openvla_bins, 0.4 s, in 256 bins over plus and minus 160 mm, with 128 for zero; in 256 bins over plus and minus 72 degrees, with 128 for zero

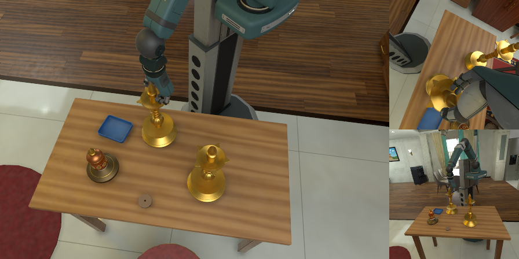R -138 -131 923, -52 11 85, 65 69 32, 44, tips 15 17 124, 21 76 125, 4 76 126. Base. Camera 1033, 2 -49 -87

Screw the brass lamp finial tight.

127 126 129 130 87 56 118 128 128 128 128 128 128 128 128 128 128 128 128
